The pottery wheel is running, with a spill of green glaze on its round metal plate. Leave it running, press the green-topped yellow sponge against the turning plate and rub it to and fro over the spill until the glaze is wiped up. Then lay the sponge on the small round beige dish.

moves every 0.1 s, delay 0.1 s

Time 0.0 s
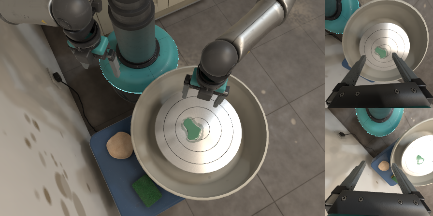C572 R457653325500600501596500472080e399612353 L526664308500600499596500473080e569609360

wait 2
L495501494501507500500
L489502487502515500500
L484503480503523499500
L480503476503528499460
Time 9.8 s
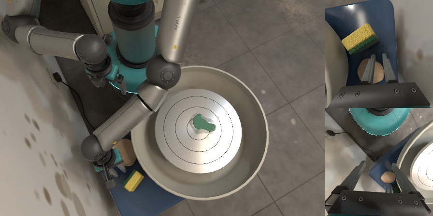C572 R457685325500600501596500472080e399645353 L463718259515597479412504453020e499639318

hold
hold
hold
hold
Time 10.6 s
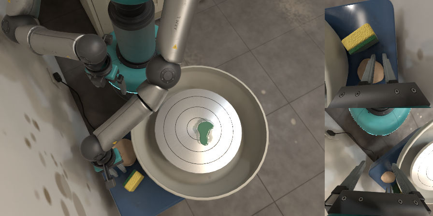C572 R457685325500600501596500472080e399645353 L463718259515597479412504453020e499639318

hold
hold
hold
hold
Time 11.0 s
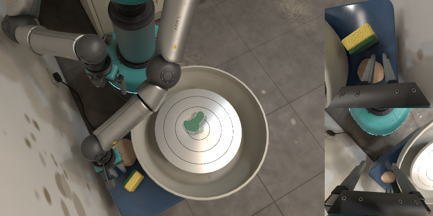C572 R457685325500600501596500472080e399645353 L463718259515597479412504453020e499639318

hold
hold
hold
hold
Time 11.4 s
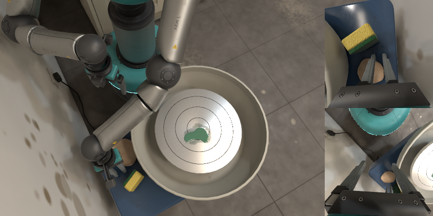C572 R457685325500600501596500472080e399645353 L463718259515597479412504453020e499639318

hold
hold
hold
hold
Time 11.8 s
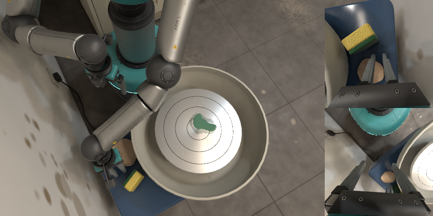C572 R457685325500600501596500472080e399645353 L463718259515597479412504453020e499639318

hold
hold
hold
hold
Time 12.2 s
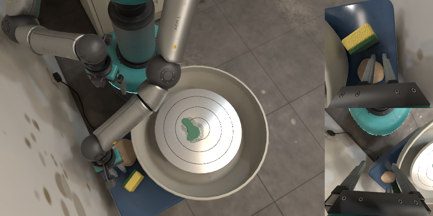C572 R457685325500600501596500472080e399645353 L463718259515597479412504453020e499639318

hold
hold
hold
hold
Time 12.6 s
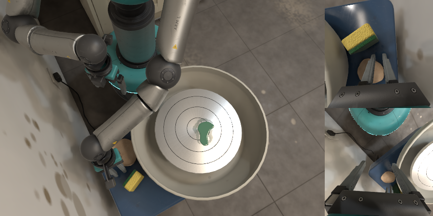C572 R457685325500600501596500472080e399645353 L463718259515597479412504453020e499639318

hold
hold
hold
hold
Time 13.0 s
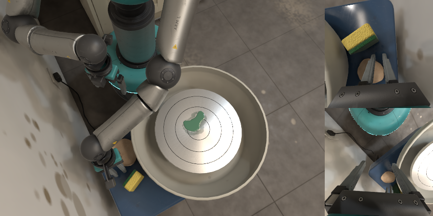C572 R457685325500600501596500472080e399645353 L463718259515597479412504453020e499639318

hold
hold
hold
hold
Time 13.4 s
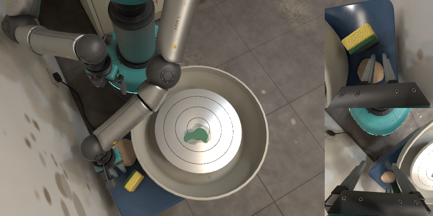C572 R457685325500600501596500472080e399645353 L463718259515597479412504453020e499639318

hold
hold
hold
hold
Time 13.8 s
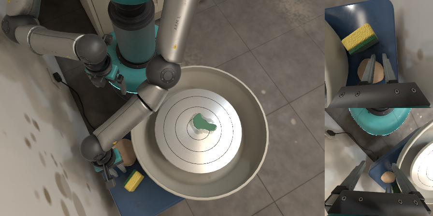C572 R457685325500600501596500472080e399645353 L463718259515597479412504453020e499639318

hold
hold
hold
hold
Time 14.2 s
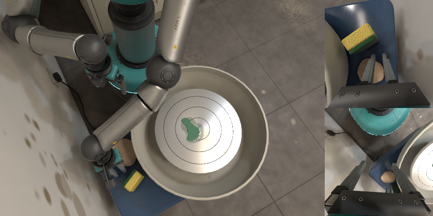C572 R457685325500600501596500472080e399645353 L463718259515597479412504453020e499639318

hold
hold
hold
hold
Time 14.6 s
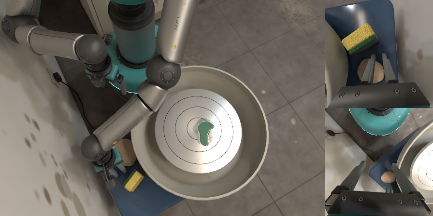C572 R457685325500600501596500472080e399645353 L463718259515597479412504453020e499639318

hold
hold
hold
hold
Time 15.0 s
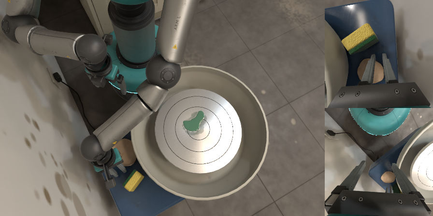C572 R457685325500600501596500472080e399645353 L463718259515597479412504453020e499639318

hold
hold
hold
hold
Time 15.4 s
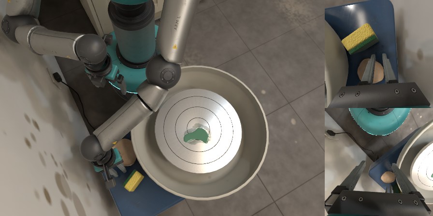C572 R457685325500600501596500472080e399645353 L463718259515597479412504453020e499639318

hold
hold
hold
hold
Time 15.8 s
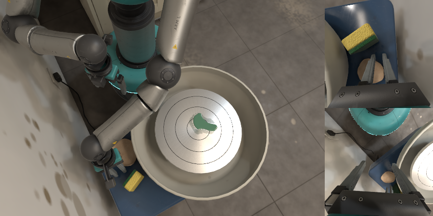C572 R457685325500600501596500472080e399645353 L463718259515597479412504453020e499639318

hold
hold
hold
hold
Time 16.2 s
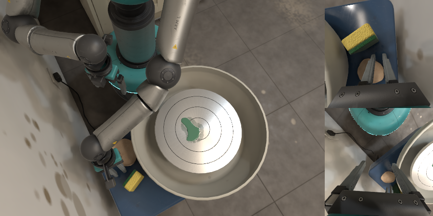C572 R457685325500600501596500472080e399645353 L463718259515597479412504453020e499639318

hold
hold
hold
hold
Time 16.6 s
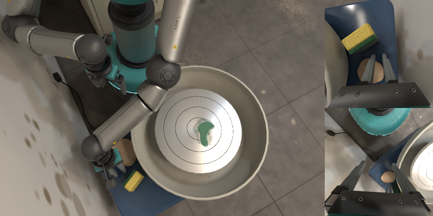C572 R457685325500600501596500472080e399645353 L463718259515597479412504453020e499639318

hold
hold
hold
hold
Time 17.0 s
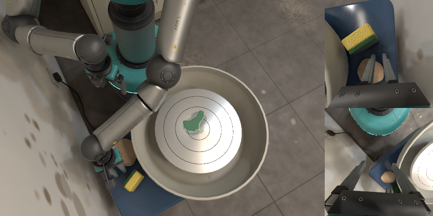C572 R457685325500600501596500472080e399645353 L463718259515597479412504453020e499639318

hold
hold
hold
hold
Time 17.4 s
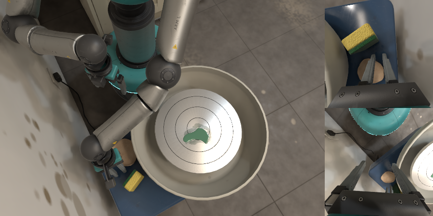C572 R457685325500600501596500472080e399645353 L463718259515597479412504453020e499639318

R500517511500503495500e485501512 L501496499495497498540
R499534523501507490500e474508529 L503491499489494496540
R498541530501509488500e473515541 L504487499484490494540
R499540528501509488500e478517546 L506485498481487492540
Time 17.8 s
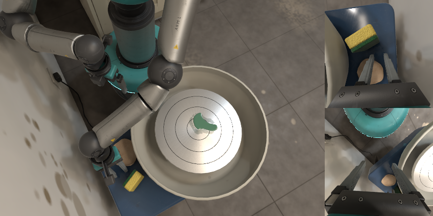C572 R457692330507600501594494468080e394646359 L463716259519594472414502449034e501640318

R499540528500508488500e483516550 L506482498480486490537
R500539527500508488500 L506481499480486489500
R500540528501508488500 L506482500482487489500
R499537526501508488500 L505484500485489490500
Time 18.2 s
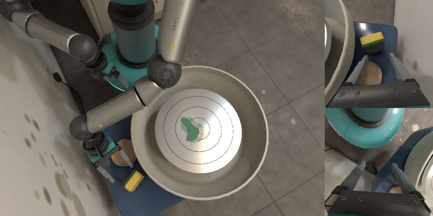C572 R457709342525597500587478456080e386653379 L466709259538580453426497433070e499642320

R499523517500505493500 L505487499489492492500
R499508505 L503491500493494494500
L502496500496497497500
R500500500500500500500
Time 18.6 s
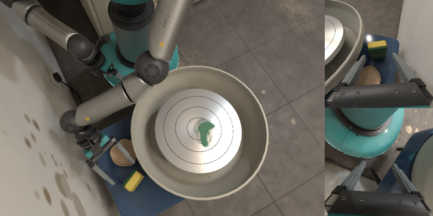C572 R457720350535594499581469449080e382653390 L468704259554565447434493425080e491642322

hold
hold
hold
hold
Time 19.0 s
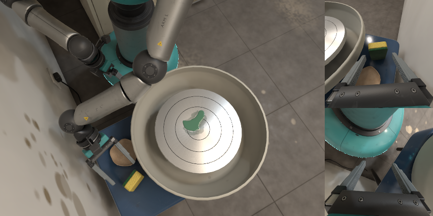C572 R457720350535594499581469449080e382653390 L468704259555564446435492425080e491642322

L501501500
L505507495
L510513489
L513516487
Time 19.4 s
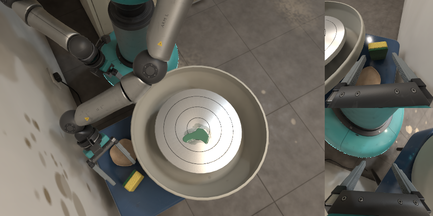C572 R457720350535594499581469449080e382653390 L469705258555564446435493425080e490642322

L513515487
L510511491500500500500
L506506494500500500474
L503504496
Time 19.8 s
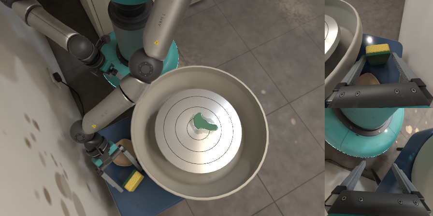C572 R457720350535594499581470449080e382653390 L474711253555564446435493424080e488641323

L501502498
hold
hold
hold
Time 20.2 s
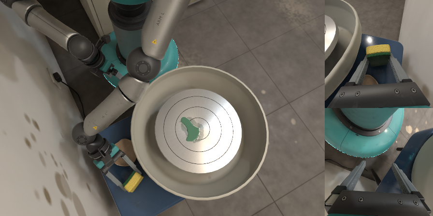C572 R457720350535594499581469449080e382653390 L475712252555564446435493425055e486641324

hold
hold
hold
hold
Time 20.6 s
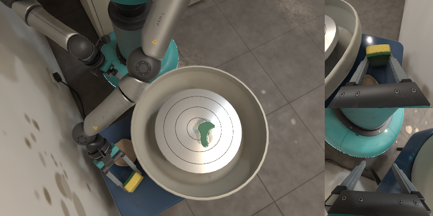C572 R457720350535594499581469449080e382653390 L475712252555564446435493425055e487641324

hold
hold
hold
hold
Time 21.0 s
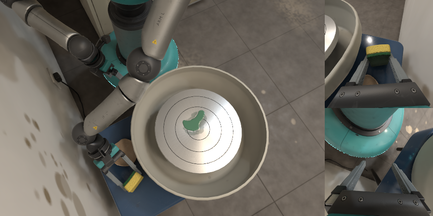C572 R457720350535594499581469449080e382653390 L475712252555564446435493425055e487641324

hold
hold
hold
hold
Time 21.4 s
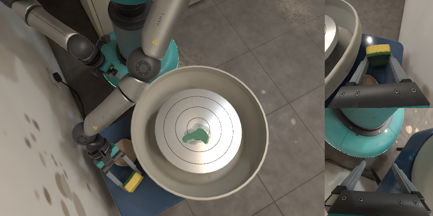C572 R457720350535594499581469449080e382653390 L475712252555564446435493425055e487641324

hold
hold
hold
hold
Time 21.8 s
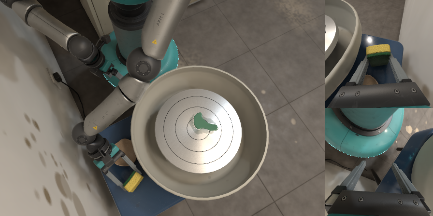C572 R457720350535594499581469449080e382653390 L475712252555564446435493425055e487641324

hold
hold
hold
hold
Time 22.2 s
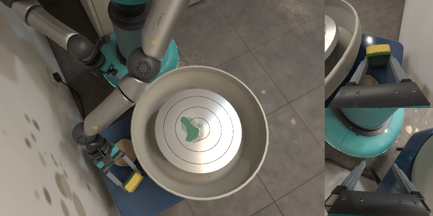C572 R457720350535594499581469449080e382653390 L475712252555564446435493425055e487641324

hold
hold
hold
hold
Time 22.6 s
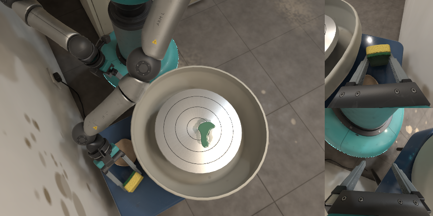C572 R457720350535594499581469449080e382653390 L475712252555564446435493425055e487641324

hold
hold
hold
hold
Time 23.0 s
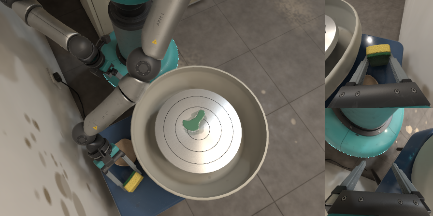C572 R457720350535594499581469449080e382653390 L475712252555564446435493425055e487641324

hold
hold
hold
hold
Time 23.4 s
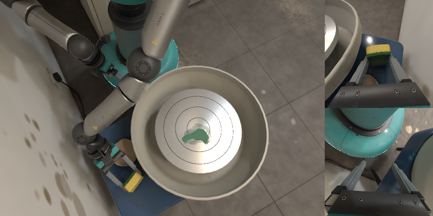C572 R457720350535594499581469449080e382653390 L475712252555564446435493425055e487641324

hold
L498491499503500502497
L495480499506499506500
L495470499512499512497
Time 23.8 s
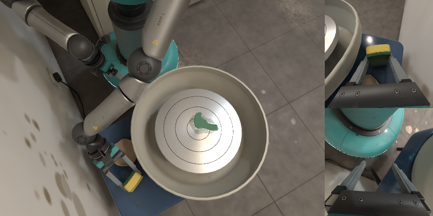C572 R457720350535594499581469449080e382653390 L475711252554566447435493425054e488641323

L494464501517499518500
L497461503519497521497e537481479
L499461507519493521500
L503465510517487521497
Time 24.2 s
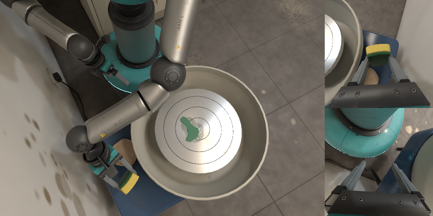C572 R457720350535594499581469449080e382653390 L473698252540583461437494423051e504636314

L507471513514481520500
L513478516512478519497
L515482518510477519500
L518487518508477520500
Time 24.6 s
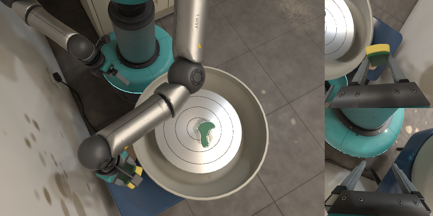C572 R457720350535594499581469449080e382653390 L476683258514599490460496408049e515632311

L519491518507478521497
L521495519505478522500
L521497518503478522500
L521499517501478522500
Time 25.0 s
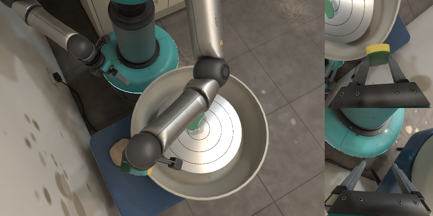C572 R457720350535594499581469449080e382653390 L484678266484599499493498400047e532639319

L521500516499478521497
L522502516497477521500
L523503515495477520497e531521559
L526506516494475516500e523520564
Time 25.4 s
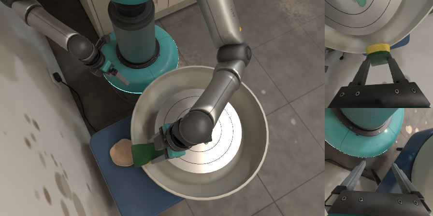C572 R457720350535594499581469449080e382653390 L493678273455588487527499404046e549647337

L530508517495473512497e515517566
L534511518496471507500e507514565
L536514519498470503497e499512561
L537515520499470501500e491510557
